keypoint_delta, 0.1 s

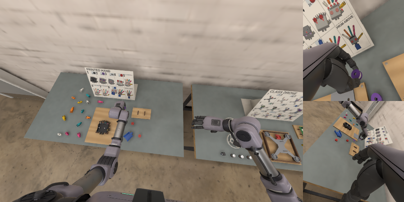R 317 645 88, -1 100 0, -96 -1 28, 96, tips 15 -12 123, 26 105 124, 5 106 125, -16 106 122, -40 102 103. L -251 879 304, 0 100 0, 9 0 -100, 5, tips 14 -33 124, 22 -62 125, 5 -44 69, -11 -40 61, -27 -38 55. Base. Camera 944, 0 92 39, 100 0 0

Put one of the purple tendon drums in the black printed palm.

R500500500t500500500i500500500m500500500r500500500l500500500 L466488473499501504500501495t503488496i499512496m500500498r500500497l500500499 B500500500
